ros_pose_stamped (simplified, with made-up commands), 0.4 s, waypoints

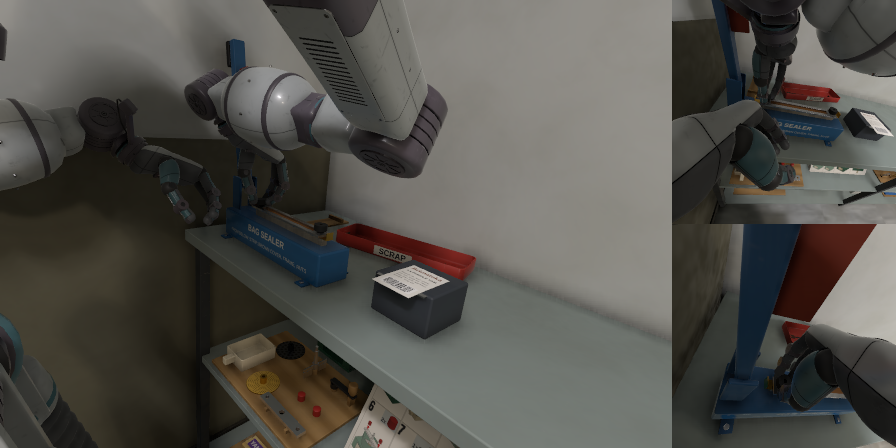R 465 317 117, 0 0 -100, 92 -39 0, 14, tips 16 41 153, 35 73 154, 6 77 154. L 293 273 107, 6 -71 -70, -98 -19 11, 30, tips 21 -33 153, 30 -83 155, 6 -83 155. Base. Camera -27 -439 334, 68 68 -29, 72 -68 10
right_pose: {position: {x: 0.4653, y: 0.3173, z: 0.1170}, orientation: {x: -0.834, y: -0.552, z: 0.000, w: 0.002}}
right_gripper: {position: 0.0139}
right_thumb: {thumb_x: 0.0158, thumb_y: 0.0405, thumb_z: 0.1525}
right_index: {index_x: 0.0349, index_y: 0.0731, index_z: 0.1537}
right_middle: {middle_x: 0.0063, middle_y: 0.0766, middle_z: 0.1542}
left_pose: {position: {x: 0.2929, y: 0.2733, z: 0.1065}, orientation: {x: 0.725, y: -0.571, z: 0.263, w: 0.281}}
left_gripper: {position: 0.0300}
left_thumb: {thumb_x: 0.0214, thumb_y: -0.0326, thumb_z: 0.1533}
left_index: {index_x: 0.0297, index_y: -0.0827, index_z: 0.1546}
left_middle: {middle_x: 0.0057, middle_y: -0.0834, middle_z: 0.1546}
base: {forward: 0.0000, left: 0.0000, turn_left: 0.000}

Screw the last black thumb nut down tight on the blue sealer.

right_pose: {position: {x: 0.4664, y: 0.3144, z: 0.1175}, orientation: {x: -0.832, y: -0.555, z: -0.001, w: 0.001}}
right_gripper: {position: 0.0157}
right_thumb: {thumb_x: 0.0154, thumb_y: 0.0394, thumb_z: 0.1521}
right_index: {index_x: 0.0349, index_y: 0.0741, index_z: 0.1537}
right_middle: {middle_x: 0.0063, middle_y: 0.0776, middle_z: 0.1542}
left_pose: {position: {x: 0.2931, y: 0.2723, z: 0.1068}, orientation: {x: 0.725, y: -0.571, z: 0.263, w: 0.281}}
left_gripper: {position: 0.0306}
left_thumb: {thumb_x: 0.0216, thumb_y: -0.0327, thumb_z: 0.1534}
left_index: {index_x: 0.0297, index_y: -0.0830, index_z: 0.1546}
left_middle: {middle_x: 0.0057, middle_y: -0.0834, middle_z: 0.1547}
base: {forward: 0.0000, left: -0.0001, turn_left: 0.000}
